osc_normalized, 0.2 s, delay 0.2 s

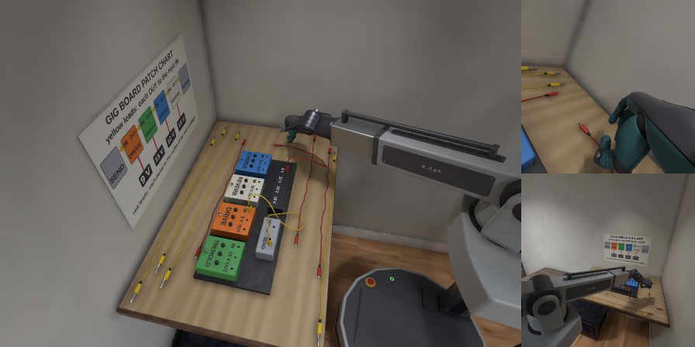R 700 -352 112, 22 -11 -97, 45 -87 20, 8, tips 17 28 104, 18 67 105, 6 36 87, -8 31 79, -18 32 71. Base. Camera 468 597 902, 24 -65 -72, -94 -34 -1

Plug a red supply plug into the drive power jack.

[0.035, -0.044, -0.078, 0.085, -0.061, -0.067, 0.82, 0.000, 0.000, 0.000, 0.000, 0.000, 0.000, 0.000, 0.000, 0.000, 0.000, 0.000, 0.000, 0.000, 0.000, 0.000, 0.000, 0.000, 0.000]
